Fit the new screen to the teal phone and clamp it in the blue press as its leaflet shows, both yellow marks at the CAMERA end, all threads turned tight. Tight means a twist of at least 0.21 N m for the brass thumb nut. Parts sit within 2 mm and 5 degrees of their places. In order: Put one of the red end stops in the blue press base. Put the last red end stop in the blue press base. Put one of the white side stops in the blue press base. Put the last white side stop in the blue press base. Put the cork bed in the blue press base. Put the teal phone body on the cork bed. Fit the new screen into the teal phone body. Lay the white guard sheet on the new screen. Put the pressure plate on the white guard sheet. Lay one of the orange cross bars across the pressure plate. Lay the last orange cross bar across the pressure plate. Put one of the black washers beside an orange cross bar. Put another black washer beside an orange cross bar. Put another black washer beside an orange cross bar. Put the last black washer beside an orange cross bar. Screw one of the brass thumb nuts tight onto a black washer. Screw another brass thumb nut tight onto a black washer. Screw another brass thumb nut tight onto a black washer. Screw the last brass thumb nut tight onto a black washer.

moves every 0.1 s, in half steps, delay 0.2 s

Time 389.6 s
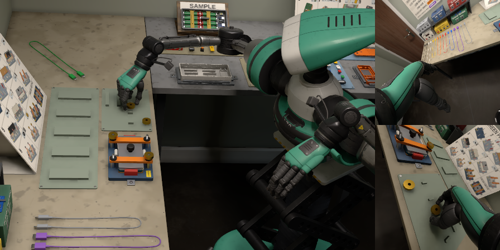C536 R485810708501600501430502428023t515520625i515573626m507543574r490540566l479539559e570773770 L593751545500600500588500547096t515512623i521394624m504394625r487393622l472396602e683751542

Rt500505500i500493500
Rt500505500i500496499
Rt501502499i501494498
Rt501507498i502491497m500500499r500501498l500501499
Rt501511497i502487497m500500497r500500497l500500497
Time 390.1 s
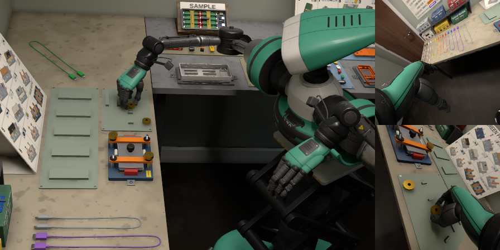C536 R485810708501600501430502428013t515526625i515566626m507543574r490540566l479539559e570773770 L593751545500600501588500547096t515512623i521394624m504394625r487393622l472396602e683751542

Rt501513497l501500497
Rm500500497r500500497l501501497
Rm500500497r500500497l501501498
Ri502488496m500500497l500500498
Rm500500497r500500497l500500498
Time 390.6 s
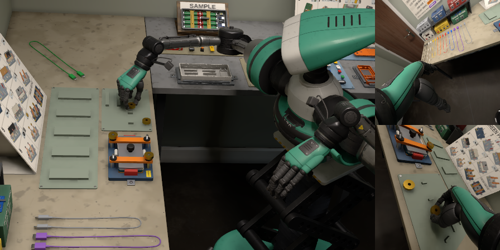C536 R485810708501600501430502428012t515526624i515564626m507543571r491540563l479539556e570773770 L593751545500600500588500547096t515512623i521394624m504394625r487393622l472396602e683751542

R500496500
R500478500m500500497r499500497l500501498
R500454500
R500432500m500500497r500501498l500501498
R500418500
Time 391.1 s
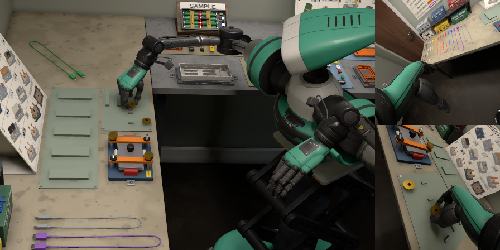C536 R485809708501600501430502428013t515526624i516564625m507543567r491540559l479540553e570773770 L593751545500600500588500547096t515512623i521394624m504394625r487393622l472396602e683751542

R498416500
R498422500m500501499r499501499l500501499
R500432500
R500444502
R500468502i501489497m500501499r500502499
